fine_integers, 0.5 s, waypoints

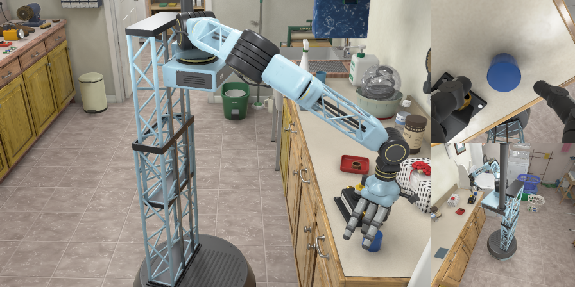R 764 -314 89, -1 1 -100, -41 -91 -1, 88, tips 0 -57 176, 30 125 157, 0 54 178, -30 124 157. Base. Camera 677 -1508 962, -30 83 -47, 94 33 -2
76426,-31374,8874,-30630,6549,122,8762,0,-5690,17572,3034,12451,15690,0,5402,17783,-3034,12447,15690,0,0,0

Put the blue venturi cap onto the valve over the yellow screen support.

76442,-31404,8331,-30663,6500,122,8772,0,-5530,17572,3034,12415,15728,0,5271,17783,-3034,12439,15699,2,0,2
